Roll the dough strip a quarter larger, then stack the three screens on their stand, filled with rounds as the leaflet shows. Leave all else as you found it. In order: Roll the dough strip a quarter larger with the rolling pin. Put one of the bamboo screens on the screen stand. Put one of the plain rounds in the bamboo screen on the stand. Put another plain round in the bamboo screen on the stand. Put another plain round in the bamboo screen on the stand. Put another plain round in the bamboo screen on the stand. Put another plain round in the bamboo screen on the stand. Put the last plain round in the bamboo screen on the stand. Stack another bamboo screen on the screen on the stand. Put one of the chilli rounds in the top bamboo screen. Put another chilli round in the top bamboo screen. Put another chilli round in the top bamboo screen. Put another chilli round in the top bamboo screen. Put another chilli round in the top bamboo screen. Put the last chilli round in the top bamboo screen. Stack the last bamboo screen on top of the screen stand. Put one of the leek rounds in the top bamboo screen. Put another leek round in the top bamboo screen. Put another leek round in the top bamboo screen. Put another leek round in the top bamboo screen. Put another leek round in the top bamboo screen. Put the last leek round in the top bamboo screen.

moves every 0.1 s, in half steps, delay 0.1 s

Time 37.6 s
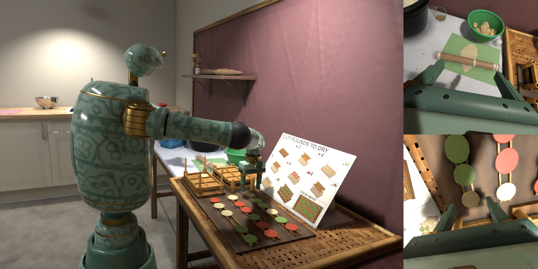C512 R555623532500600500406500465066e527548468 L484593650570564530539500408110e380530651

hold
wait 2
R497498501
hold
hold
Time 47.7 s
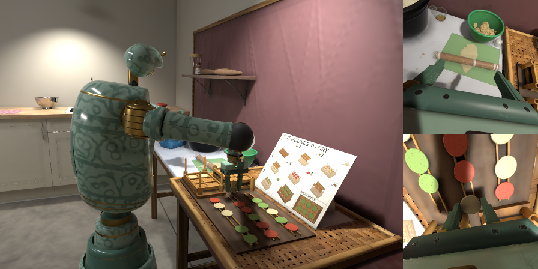C512 R535615524500600500406500465043e527542455 L484593650570564530539500408110e380530651

R493394508
R474416531
R453442558
R441472579
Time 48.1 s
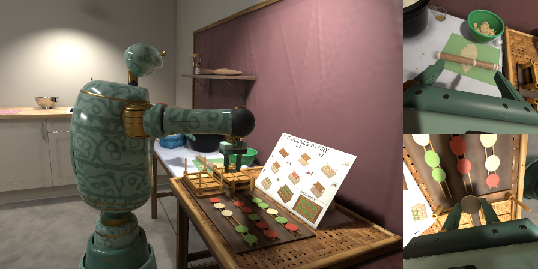C512 R532599529500600500406500465043e527534456 L484593650570564531539501408110e380530651

R435490585
R432504585
R433512584500500500500
R440532576
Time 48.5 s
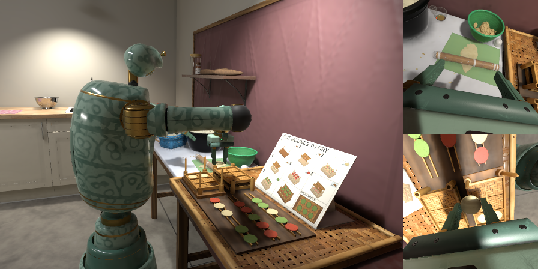C512 R518597546500600499406499465043e527534473 L484593650570564531539501408110e380530651

R449556565
R463582543
R479594523
R493578508
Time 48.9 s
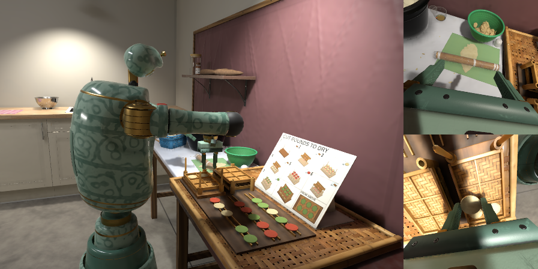C512 R509610558500600499406499465043e524541488 L484593650570564530539500408110e380530651

R500554500
R501528498
hold
hold
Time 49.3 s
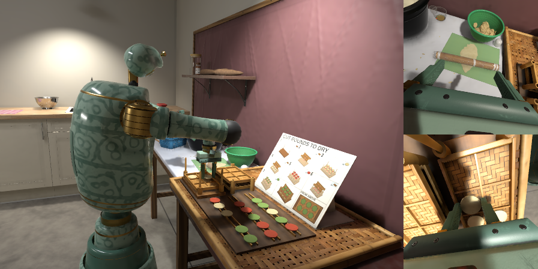C512 R509620559500600499406499465043e523549490 L484593650570564530539500408110e380530651

hold
R500500500501500498522
hold
R499500497500500500500
hold
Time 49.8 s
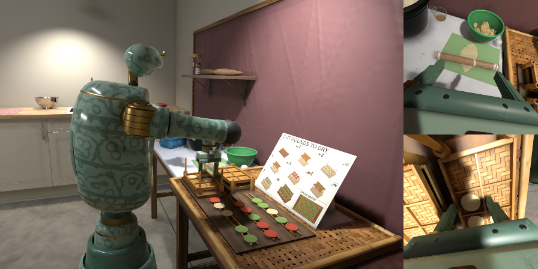C512 R509620559500600500406500465065e523549490 L484593650570564530539500408110e380530651

hold
R500498500
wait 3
R500468500
R499434497
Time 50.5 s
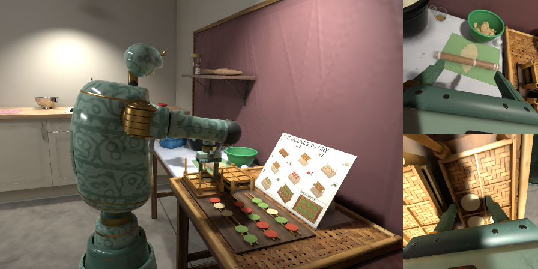C512 R509620559500600499406500465065e523548489 L484593650570564530539500408110e380530651

R503410483
R506404464
R511420434
R517446410
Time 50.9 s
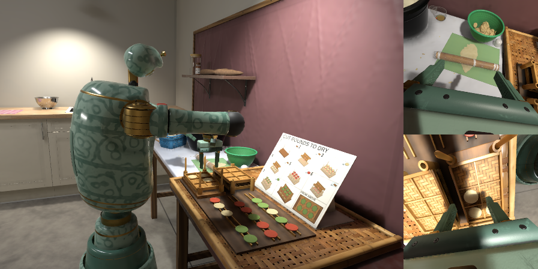C512 R509604555500600500406500465065e525539485 L484593650570564530539500408110e380530651

R519474395
R520490389e506482389
R521502384
R521512387
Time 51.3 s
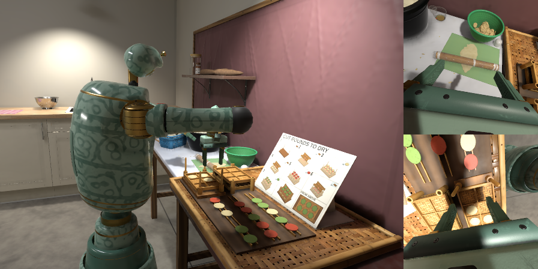C512 R513596535501600500406501465065e528534465 L484593650570564530539500408110e380530651

R518534396
R516558407
R511578423499500502500
R509588438
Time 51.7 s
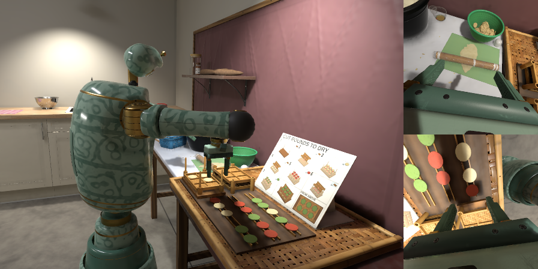C512 R518605512500600500406500465065e523538439 L484593650570564530539500408110e380530651

R506588459
R503576479
R501546491
R499516497
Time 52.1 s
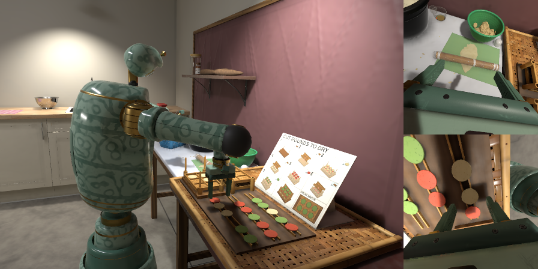C512 R519622504500600500406500465065e521546435 L484593650570564530539500408110e380530651

hold
hold
R500516500
R500530500e502510508
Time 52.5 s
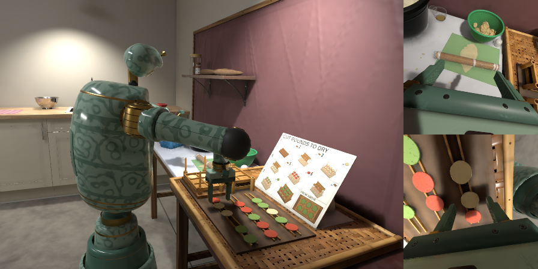C512 R519623504500600500406500465065e521547435 L484593650570564530539500408110e380530651

R500532500
R500524500
R498514499
hold
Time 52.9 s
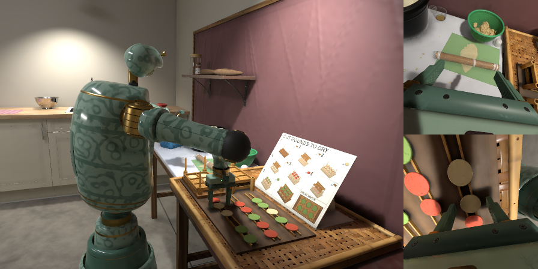C512 R519629504500600499406500465065e521549437 L484593650570564530539500408110e380530651

hold
hold
R500498500500500500478
hold
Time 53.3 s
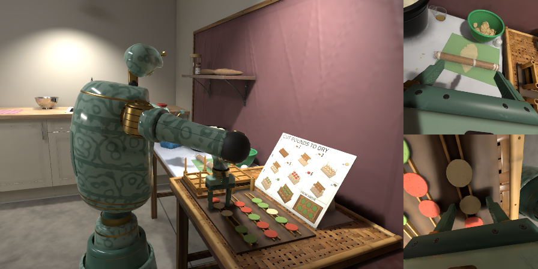C512 R519629504500600500406500465048e521549437 L484593650570564530539500408110e380530651

hold
hold
hold
R500500500500500500497
R500500500500500500490
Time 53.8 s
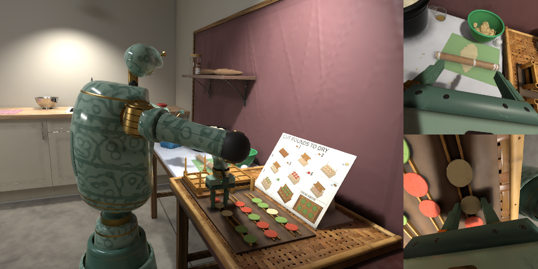C512 R519629504500600500406500465044e521549437 L484593650570564530539500408110e380530651

hold
R498498499500500500504
R498498499500500500505
hold
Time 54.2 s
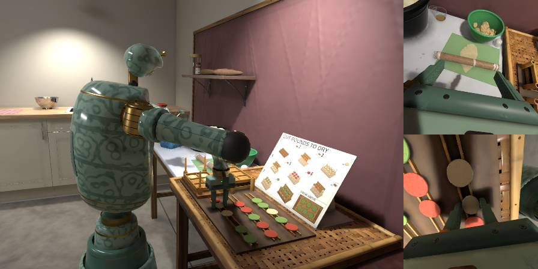C512 R519629504500600499406500465043e521549437 L484593650570564530539500408110e380530651

R500500500
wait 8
R500498500
R500496500
R500494500
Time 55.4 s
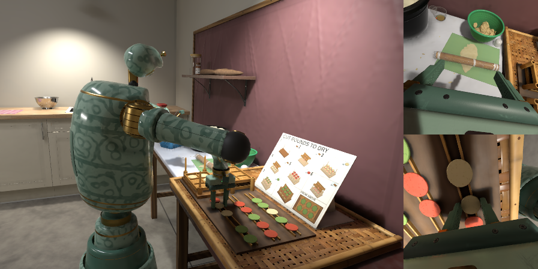C512 R519629504500600499406500465042e521549437 L484593650570564530539500408110e380530651

R498488499
R498480499
R500470500
R500466500
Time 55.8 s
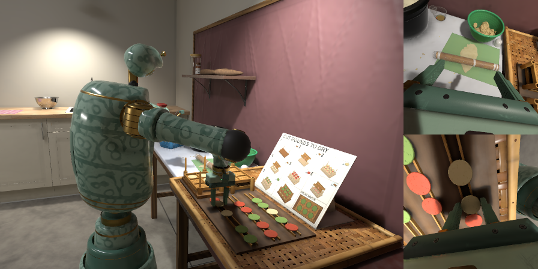C512 R519625504500600500406500465042e522547436 L484593650570564530539500408110e380530651

R500478500
R498492499
hold
hold
R495480509
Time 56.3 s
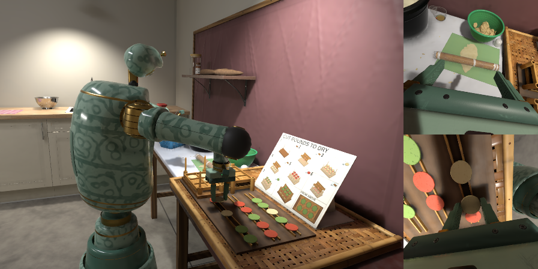C512 R519622504500600500406500465042e522546435 L484593650570564530539500408110e380530651

R491460518
R486434531
R481420540
R477414547
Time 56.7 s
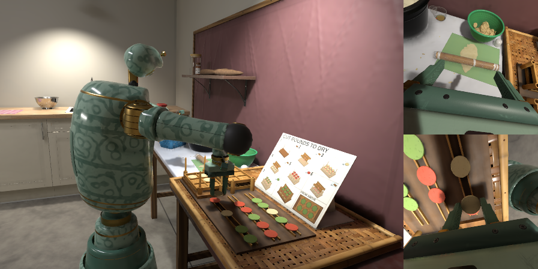C512 R517612509500600500406500465042e524540440 L484593650570564531539500408110e380530651

R471420555e517456557
R466440568
R459460580
R455480590
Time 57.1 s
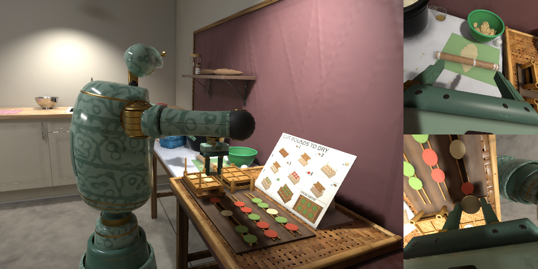C512 R511598522500600500406500465042e527534455 L484593650570564531539500408110e380530651

R453494593500500500500
R452506592
R454516589
R459538580
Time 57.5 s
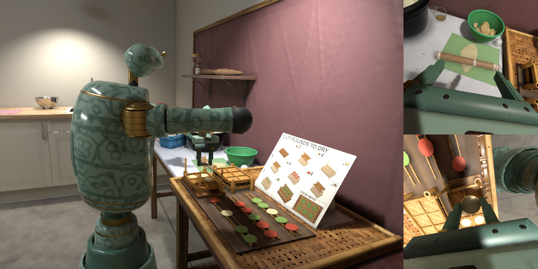C512 R501597541500600499406499465042e527536477 L484593650570564531540501408110e380530651

R467562567
R480582541
R489590522
R496576507
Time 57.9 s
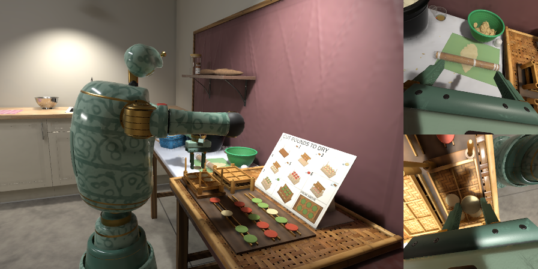C512 R495611553499600499406499465042e524546488 L484593650570564530539500408110e380530651

R498552499
R501526498
R501510498
hold
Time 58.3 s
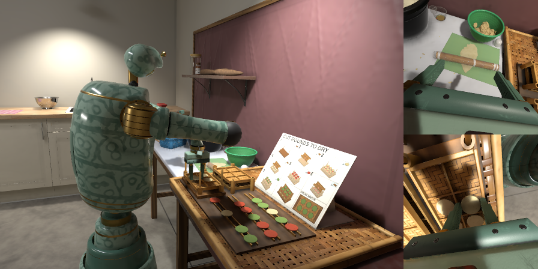C512 R495620554499600499406499465042e523551489 L484593650570564530539500408110e380530651

hold
R499498497501498498524
hold
R500500500500500500500
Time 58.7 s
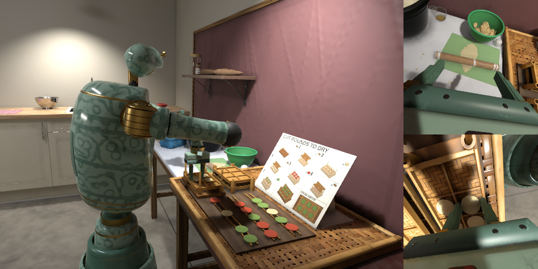C512 R495620553500600500407500464056e523550488 L484593650570564530539500408110e380530651

hold
hold
hold
R498466499
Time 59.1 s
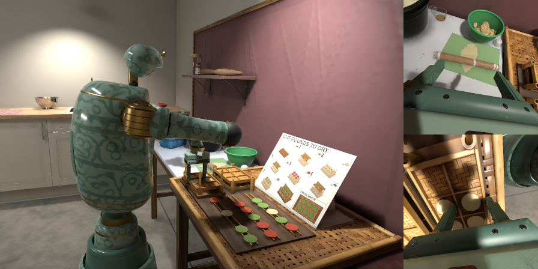C512 R495620554500600500406500465066e523551489 L484593650570564530539500408110e380530651

R500432496
R509408485
R515406467
R528420442e517440438
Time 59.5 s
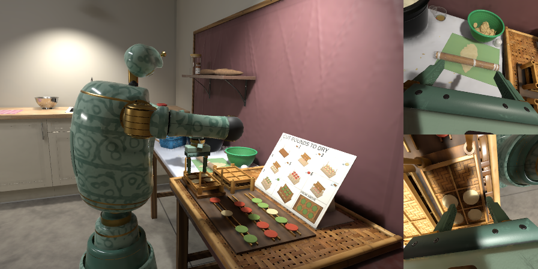C512 R496606552500600500407500465066e525540484 L484593650570564530539500408110e380530651

R540446419
R546472404
R547490398
R548502396
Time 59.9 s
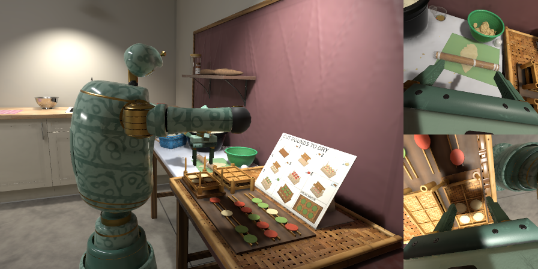C512 R503596537500600501407500464066e528534469 L484593650570564530539500408110e380530651

R548508396
R547520398
R547534402
R544548407
